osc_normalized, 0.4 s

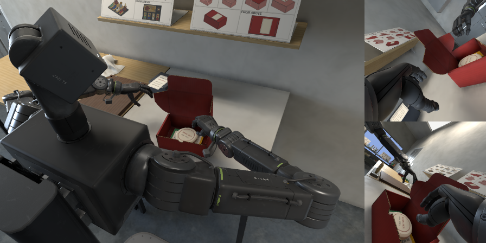R 449 -79 141, 29 57 -77, 43 64 64, 16, tips 13 23 105, 18 52 106, 3 51 105, -10 52 102, -23 53 92. L 527 217 136, 28 -39 -87, -56 68 -48, 60, tips 13 -3 105, 18 -76 105, 3 -76 105, -10 -75 103, -23 -77 91. Base. Camera -147 -388 817, 62 38 -69, 46 -88 -8

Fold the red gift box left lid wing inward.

[0.028, -0.064, -0.011, 0.042, -0.030, 0.208, 0.90, 0.001, 0.039, 0.000, 0.000, -0.017, 0.000, 0.000, -0.016, 0.000, 0.000, -0.009, 0.000, 0.000, -0.010, 0.000, 0.023, -0.100, 0.017, 0.043, 0.015, 0.089, -0.49, 0.000, 0.000, 0.000, 0.000, 0.000, 0.000, 0.000, 0.000, 0.000, 0.000, 0.000, 0.000, 0.000, 0.000, 0.000, 0.000, 0.000, 0.000]
